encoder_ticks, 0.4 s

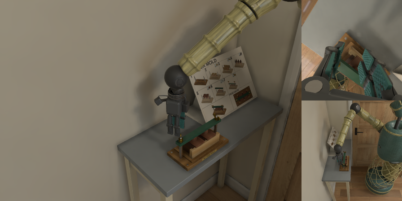R joints 131 3 36 94 -37 -50 39, 749 59 140, 0 0 -100, 18 -98 0, 42. Torso joints 645. Camera 301 778 805, 53 -66 -53, -80 -59 -6
3544,2077,2456,3122,1624,1476,2497,42,645

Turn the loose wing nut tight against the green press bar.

3591,2099,2459,3236,1593,1520,2491,42,644
